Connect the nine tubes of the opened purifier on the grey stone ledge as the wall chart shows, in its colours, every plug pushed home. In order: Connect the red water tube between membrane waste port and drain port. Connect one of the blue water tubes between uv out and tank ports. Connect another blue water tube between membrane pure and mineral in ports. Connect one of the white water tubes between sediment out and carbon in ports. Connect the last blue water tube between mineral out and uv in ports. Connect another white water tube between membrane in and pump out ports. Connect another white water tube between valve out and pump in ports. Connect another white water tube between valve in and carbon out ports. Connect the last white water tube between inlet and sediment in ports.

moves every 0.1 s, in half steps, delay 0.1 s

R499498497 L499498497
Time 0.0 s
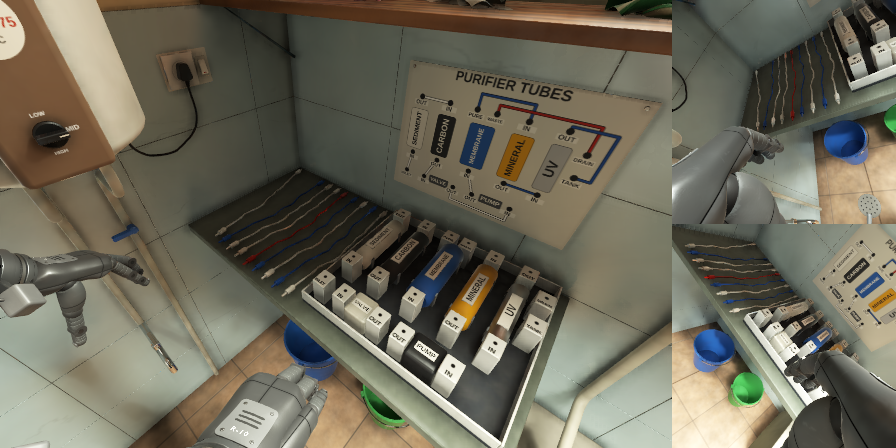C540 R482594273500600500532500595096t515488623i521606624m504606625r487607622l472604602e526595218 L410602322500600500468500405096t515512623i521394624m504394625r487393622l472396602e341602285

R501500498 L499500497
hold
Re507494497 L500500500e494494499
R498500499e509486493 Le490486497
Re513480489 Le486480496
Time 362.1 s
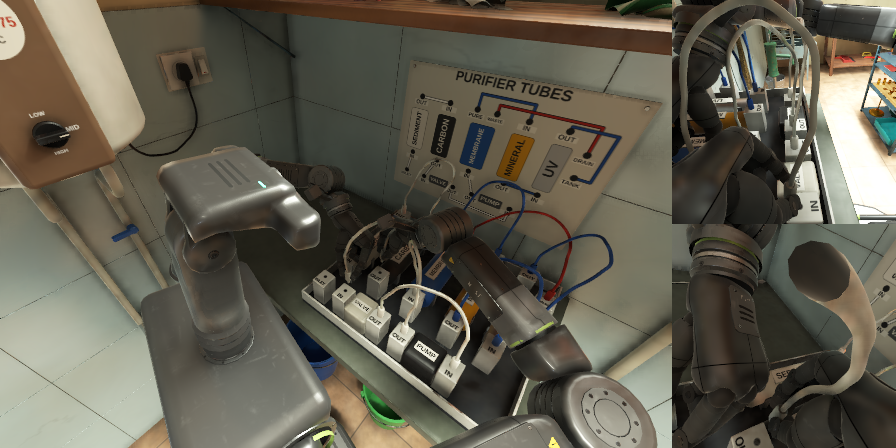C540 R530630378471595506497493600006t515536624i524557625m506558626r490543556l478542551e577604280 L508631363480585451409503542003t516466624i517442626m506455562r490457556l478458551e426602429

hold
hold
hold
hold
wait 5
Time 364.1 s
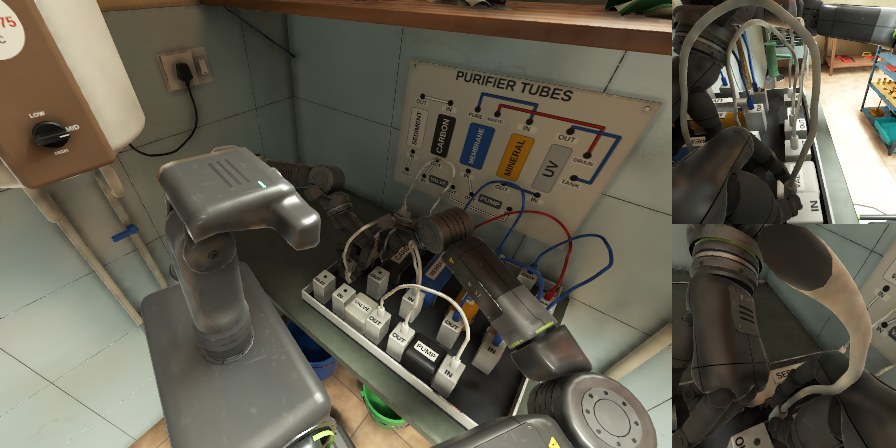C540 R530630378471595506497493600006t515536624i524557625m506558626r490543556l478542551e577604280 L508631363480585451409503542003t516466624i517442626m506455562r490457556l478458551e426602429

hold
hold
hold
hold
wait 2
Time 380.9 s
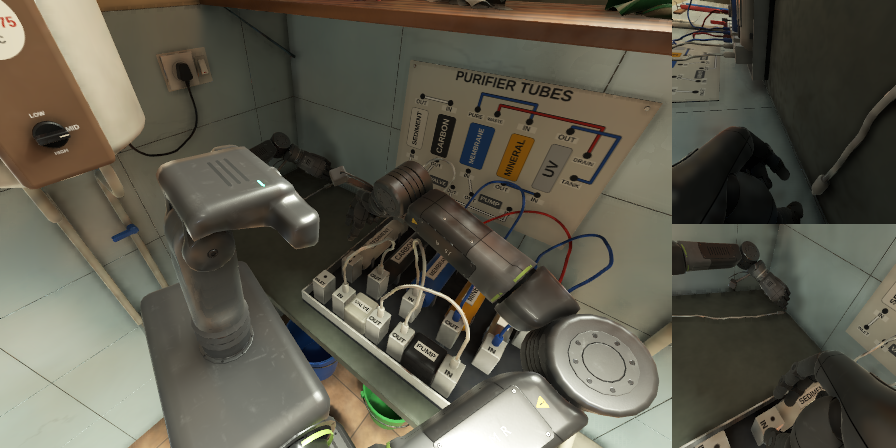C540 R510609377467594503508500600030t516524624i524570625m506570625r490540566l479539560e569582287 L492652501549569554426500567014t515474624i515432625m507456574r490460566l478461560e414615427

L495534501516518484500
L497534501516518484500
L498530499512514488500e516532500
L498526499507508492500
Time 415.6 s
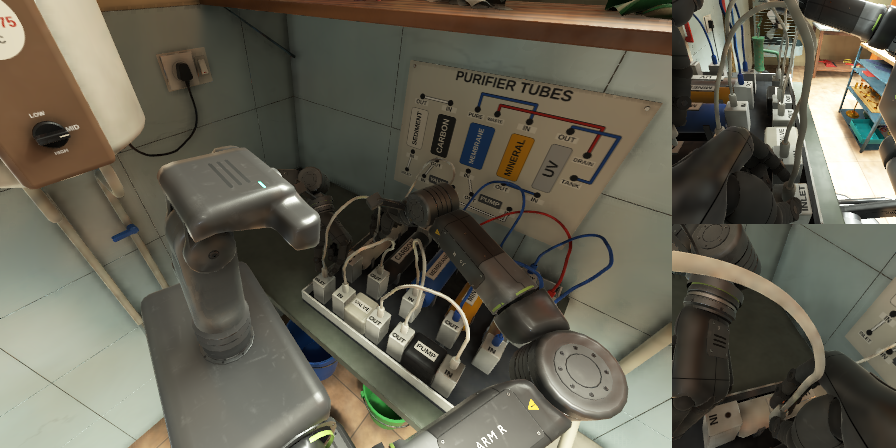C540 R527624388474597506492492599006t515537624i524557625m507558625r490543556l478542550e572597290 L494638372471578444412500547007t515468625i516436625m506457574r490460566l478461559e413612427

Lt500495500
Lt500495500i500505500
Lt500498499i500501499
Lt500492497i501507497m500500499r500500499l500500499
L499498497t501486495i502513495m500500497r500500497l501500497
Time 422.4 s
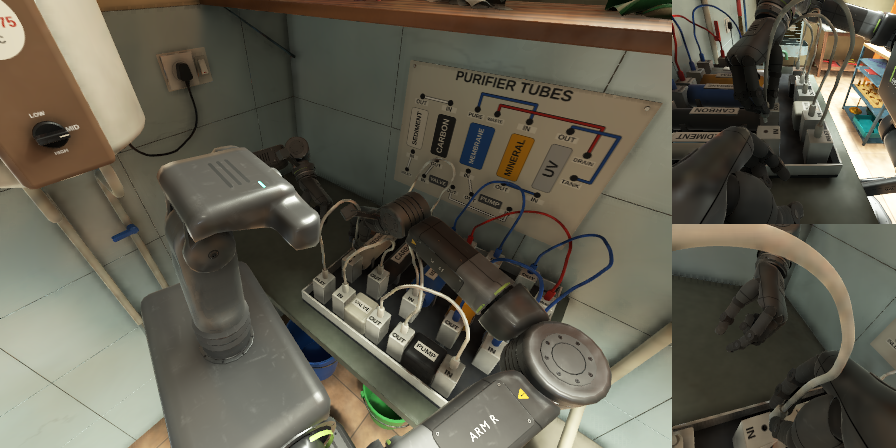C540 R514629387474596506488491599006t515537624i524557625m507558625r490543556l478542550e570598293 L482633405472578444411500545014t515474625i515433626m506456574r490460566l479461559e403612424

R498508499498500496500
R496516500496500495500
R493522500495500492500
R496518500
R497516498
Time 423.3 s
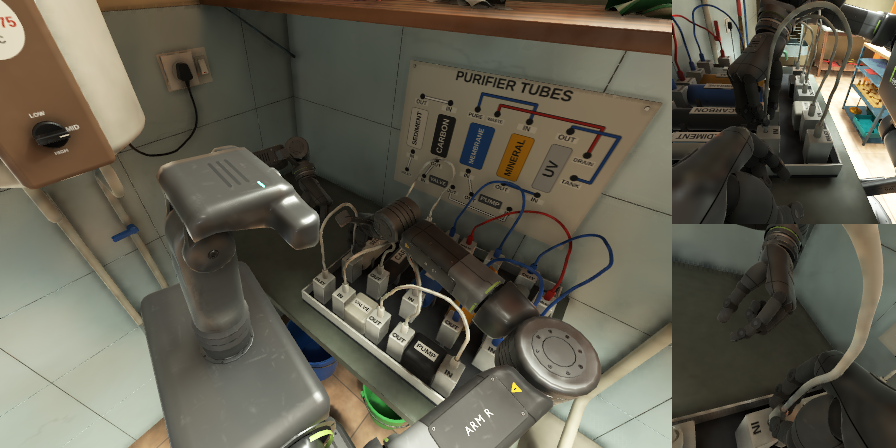C540 R513635388477597503488494599006t515537624i524557625m507558625r490543556l478542550e570599295 L482633405472578444411500545014t515474625i515433626m506456574r490460566l479461559e403612424

R499510497
R499508497498502499500
hold
hold
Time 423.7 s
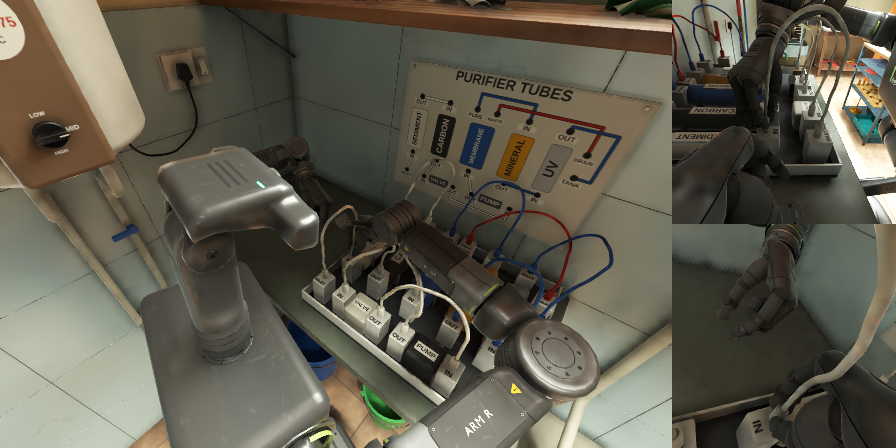C540 R513637387477597503488494599006t515537624i524557625m507558625r490543556l478542550e570599295 L482633405472578444411500545014t515474625i515433626m506456574r490460566l479461559e403612424

hold
hold
R500506496t503524490i497488496m499487494
R499512497t503526489i497488495m499486493
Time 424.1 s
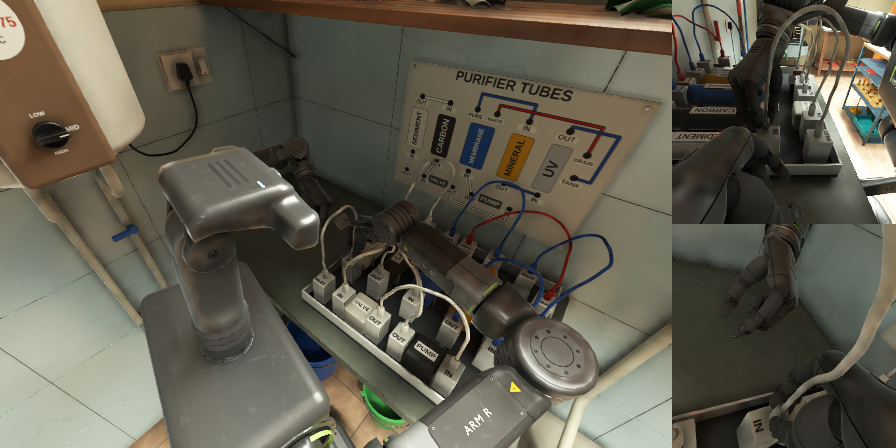C540 R513637388477597503489495599006t515537624i524557625m507558625r490543556l478542550e569599296 L482633405472578444411500545014t515474625i515433626m506456574r490460566l479461559e403612424

R500516496i497487495
R500520496
R500524496
R499528497
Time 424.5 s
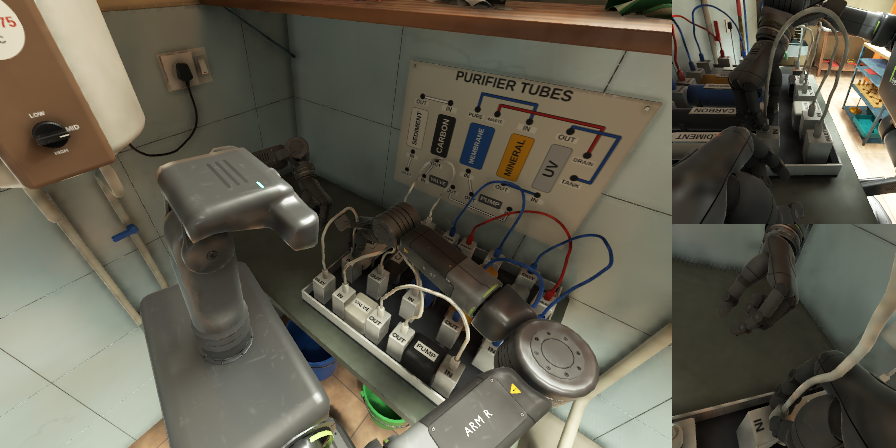C540 R513638388477597504489494599005t515537624i524556625m507558625r490543556l478542550e570600295 L482633404472578444411500545014t515474625i515433626m506456574r490460566l479461559e403612424

R500530496
R499528497 L501498498
hold
hold
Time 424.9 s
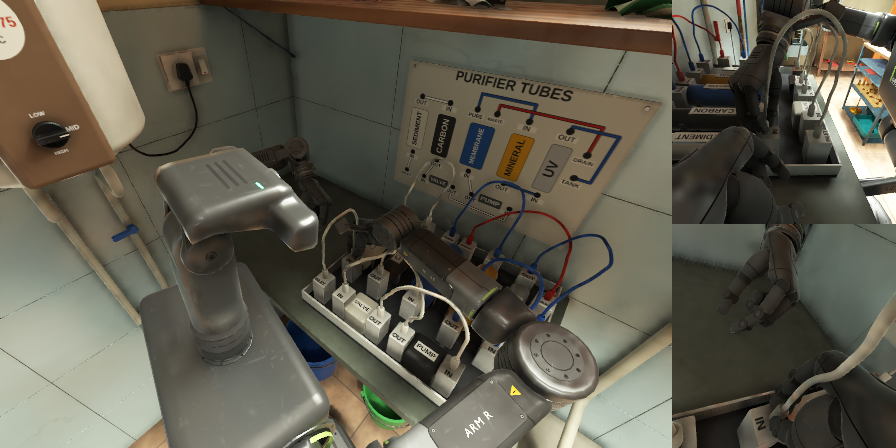C540 R513639388477597505489493599005t515537624i524556625m507558625r490543556l478542550e570601295 L482633404472578444411500545014t515474625i515433626m506456574r490460566l479461559e403612424

hold
R499518497
R499510497
R499502497
R499498497t503520492i498491496m499489495 Lt500502500i500498500
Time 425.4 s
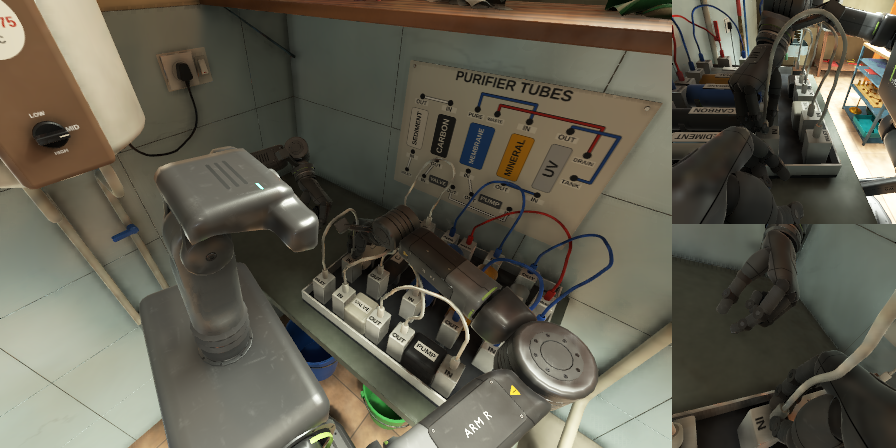C540 R513639387477597504489494599005t515537624i524556625m507558625r490543556l478542550e570601296 L482633404472578444411500545014t515474625i515433626m506456574r490460566l479461559e403612424

R499498497t501507498i499497499m500496499 Lt500507500i500493500
Rt500499500i500501500m500501500 Lt500509500i500491500
Rt500499500i500501500
Rt500499500i500502500m500502500
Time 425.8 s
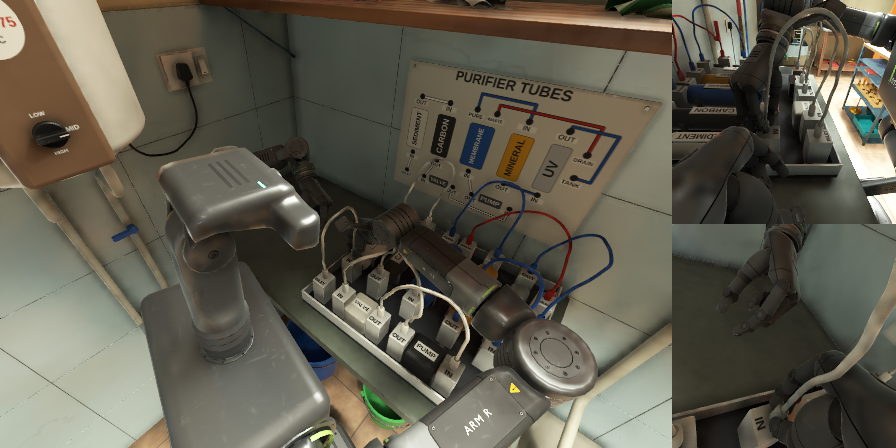C540 R513639387477597503489495599007t515536624i524557625m507559626r490543556l478542550e570600296 L482633405472578444411500545022t515479625i516427626m506456574r490460566l479461559e403612424

Rt500498500i500502500m500503500
Rt500495500i500507500m500506500r500499502l500499501
Rt501489500i500511500m500510500l501497503
Rt501491500i500509500m500507500r500499505l500499504
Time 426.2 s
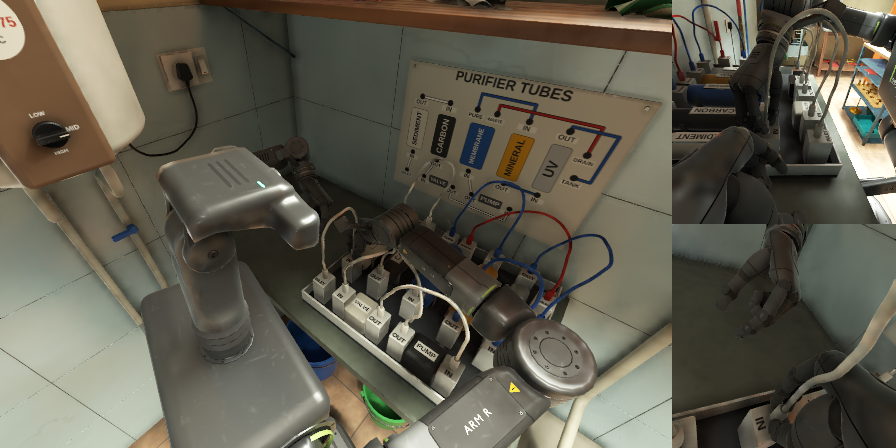C540 R513639387477597503489495599013t514533624i524560625m507563625r490542556l478542551e570600296 L482633405472578444411500545028t515482625i515424626m506456574r490460566l479461559e403612424

Rr500499504l501498504
Rr500499507l500499505
hold
R502496497r500499504l500500503
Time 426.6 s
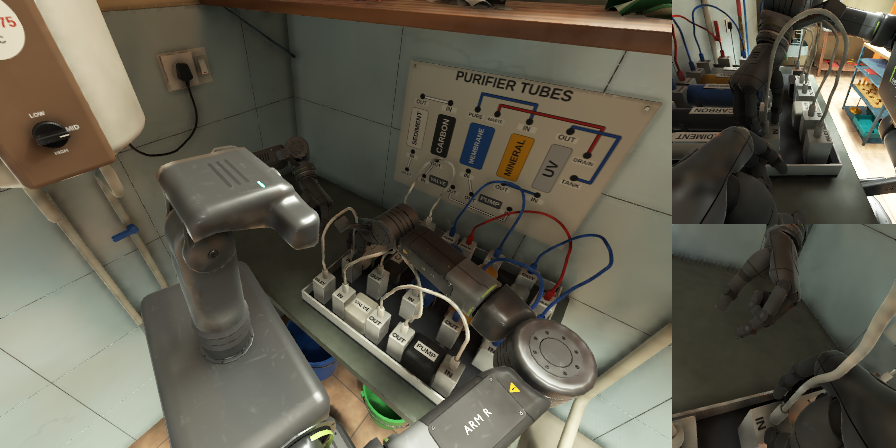C540 R513639387477597503489495599030t515524624i524569625m507570625r490540563l478539557e570600296 L482633405472578444411500545028t515483625i515424626m506456574r490460566l479461559e403612424

R508488498r500500502l501500502 L502496501
R517478499 L503496507500498500500
R531466502 L506490513500496500500
R543458502 L506486517500494500500
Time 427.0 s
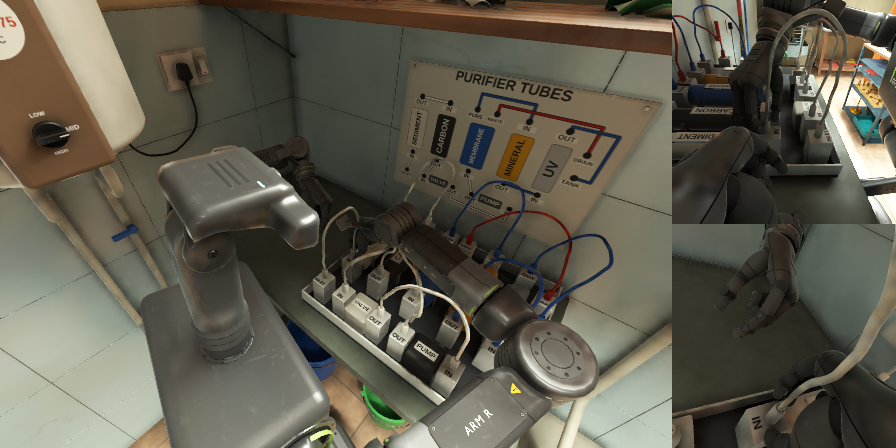C540 R514637388477597503489495599030t515524624i524569625m507570625r490540566l479539559e570600295 L483633405472578444411500545028t515483625i515424626m506456574r490460566l479461559e403612424

R549442504 L506480522500494500500
R547428503501502498500 L504476524502494501500
R540410503501506498500e491452495 L503470523502494501500
R531398500500508500500 L499468521500494500500
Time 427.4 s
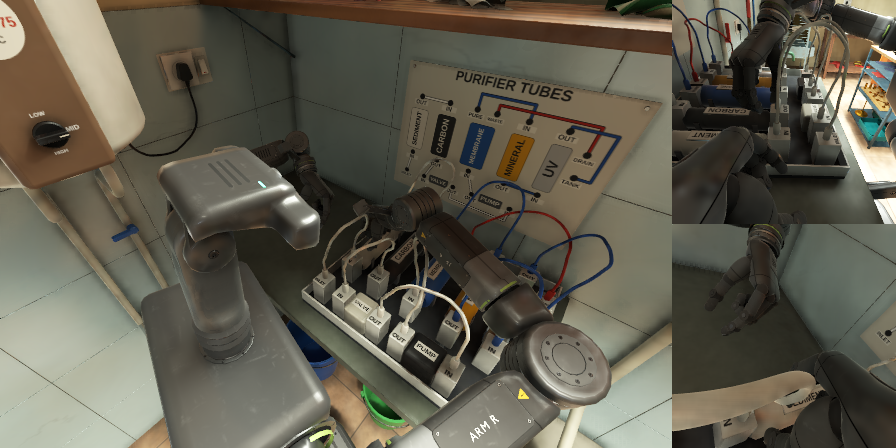C540 R524626389478597503490495599030t515524624i524569625m507570625r490540566l479539559e570595293 L484629410474578443409500541028t515483625i515424626m506456574r490460566l479461559e405611425

R524388496500508500500 L496466519501492498500
R522386487500510500500 L496466519500492500500
R523384477500510500500 L496466519500494500500
R525388466500510500500 L497466517500494500500
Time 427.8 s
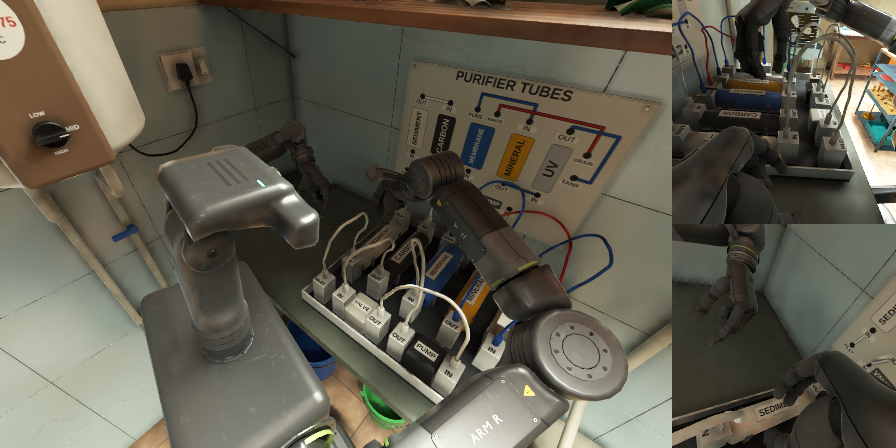C540 R528605388478597504496494600030t515524624i524569625m507570625r490540566l479539559e567584291 L484623414477578441407500536028t515483625i515424626m506456574r490460566l479461559e406610425

R529394455500510500500 L494466515500494500500
R529400443500510500500 L494464515500494500500
R529406431500510500500 L491464515500494500500
R530414422500510500500 L491464515502494501500e500488500
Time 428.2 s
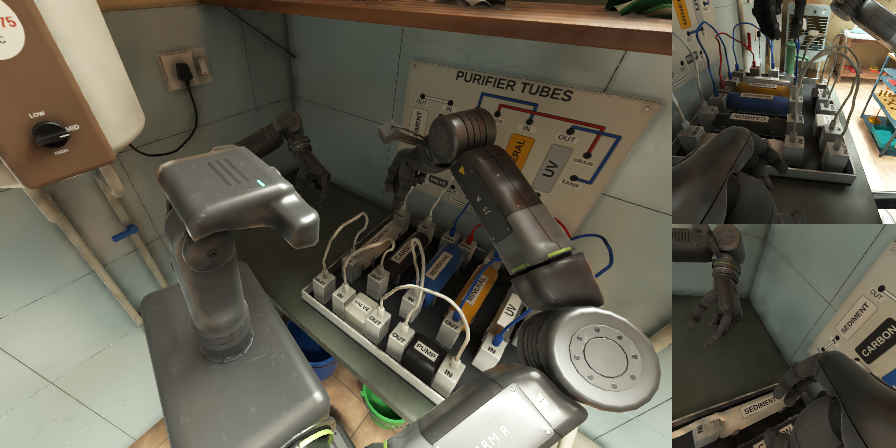C540 R533588381478597506502495600030t515524624i524569625m507570625r490540566l479539559e566577287 L483618418479578440406500533028t515483625i515424626m506456574r490460566l479461559e406610425

R532426412500510500500 L487466513502494501500
R531438405500510500500 L486468512500494500500
R530458404500510500500 L483476509500494500500
R527474411500508500500e510496429 L480482507500494500500
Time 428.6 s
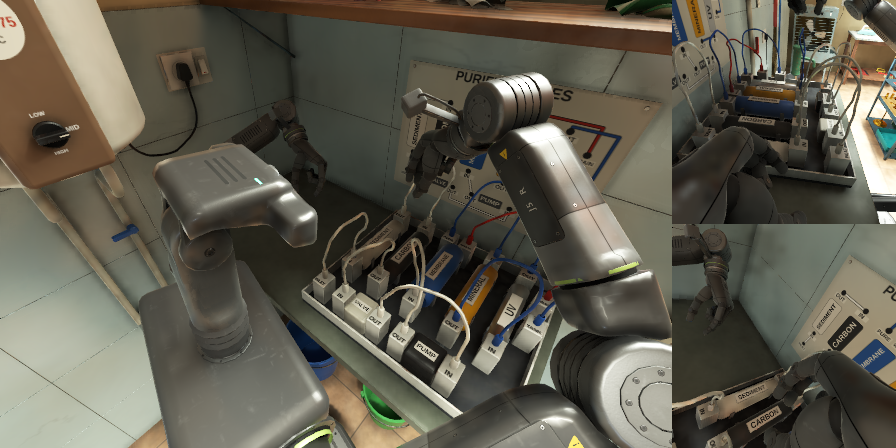C540 R539573366478597507508494599030t515524624i524569625m507570625r490540566l479539559e568571275 L481612421482578440404500529028t515483625i515424626m506456574r490460566l479461559e406608425

R520490431 L483488501
R513498452498504499500 L487494499
R505500475 L492496498
hold
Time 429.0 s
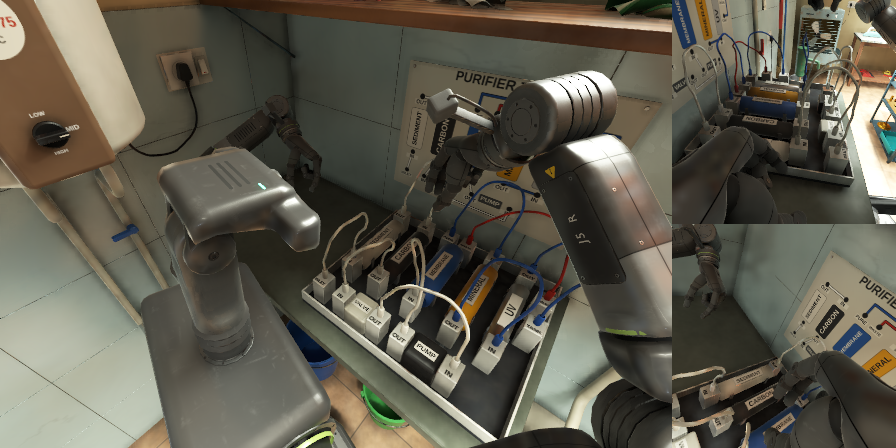C540 R543570352479597509512494599030t515524624i524569625m507570625r490540566l479539559e570571264 L478610422483578439404500527028t515483625i515424626m506456574r490460566l479461559e405608424

hold
hold
hold
hold
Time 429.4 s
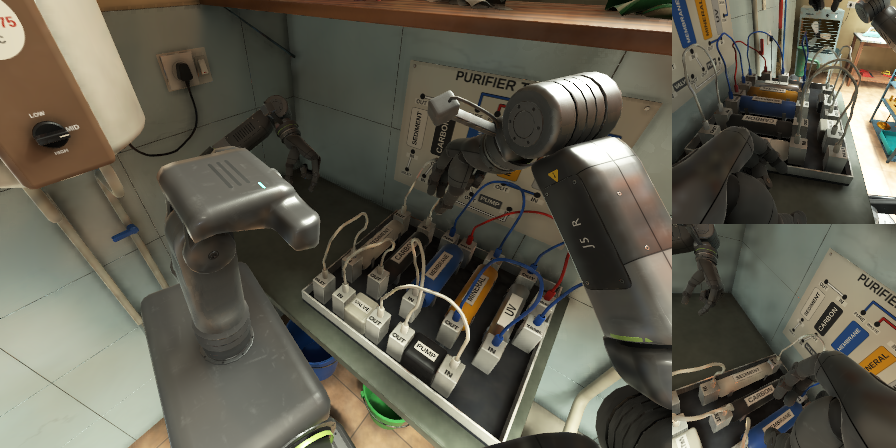C540 R544571351479598508513495599030t515524624i524569625m507570625r490540566l479539559e570571263 L477610422483578439404500527028t515483625i515424626m506456574r490460566l479461559e404608424

hold
hold
hold
hold
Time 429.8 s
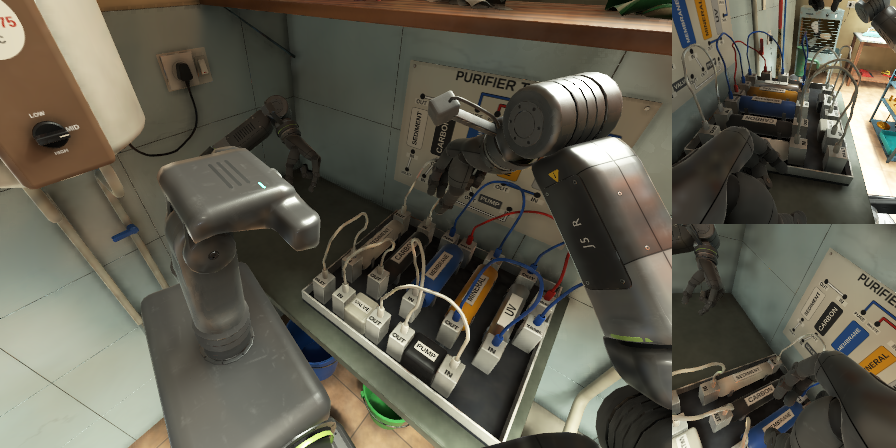C540 R544571351479598508513495599030t515524624i524569625m507570625r490540566l479539559e570571263 L477610422483578439404500527028t515483625i515424626m506456574r490460566l479461559e404608424

hold
hold
hold
hold
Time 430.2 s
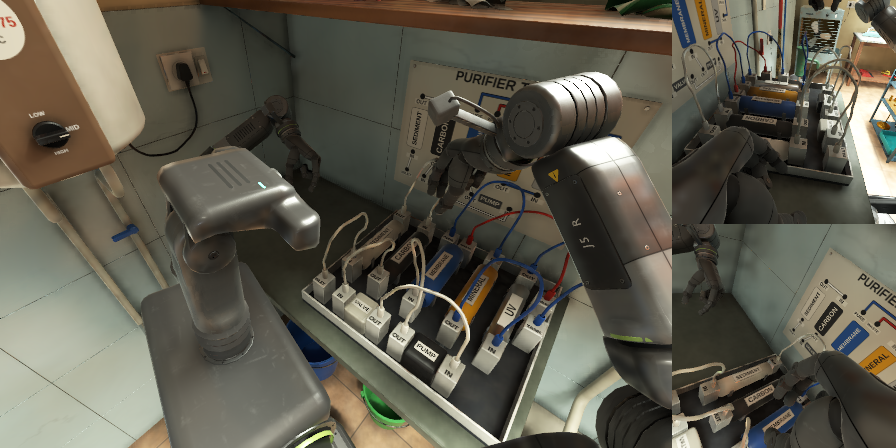C540 R544571351479598508513495599030t515524624i524569625m507570625r490540566l479539559e570571263 L477610422483578439404500527028t515483625i515424626m506456574r490460566l479461559e404608424

done
